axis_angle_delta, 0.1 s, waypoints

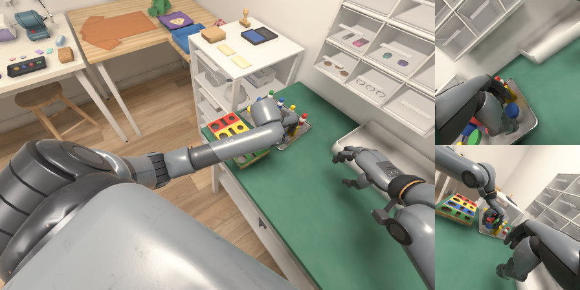R 494 -144 136, 24 20 -95, 73 60 32, 44, tips 17 17 124, 26 77 125, 6 77 125, -15 77 121. L 609 48 51, 14 -6 -99, -92 37 -15, 44, tips 17 -16 124, 26 -77 125, 6 -77 124, -13 -40 67. Base. Camera 111 37 610, 48 29 -83, 52 -85 0

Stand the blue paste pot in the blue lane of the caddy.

right position: 0.0 0.0 -0.1; rotation: -0.04 -0.01 -1.00 0.3; thumb: 0.0 0.0 0.0; index: 0.0 -0.2 0.0; middle: 0.0 0.0 0.0; ring: 0.0 -0.2 0.0
left position: 0.0 -0.1 -0.5; rotation: -0.69 -0.72 0.09 0.7; gripper: 4.4; thumb: 0.0 0.0 0.0; index: 0.0 0.0 0.0; middle: 0.0 0.0 0.0; ring: 0.0 0.0 -0.1
